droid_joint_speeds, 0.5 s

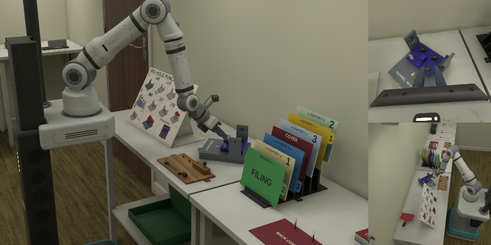R joints 35 46 121 136 34 12, 572 -248 113, 70 -1 -72, 0 -100 2, 23. Torso joints 602. Base. Camera -389 -1879 850, 41 85 -34, 90 -43 0

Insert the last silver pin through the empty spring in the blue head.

[0.43, -0.08, 0.27, 0.08, 0.17, -0.26, 0.76, 0.000, 0.000, 0.000, 0.000]
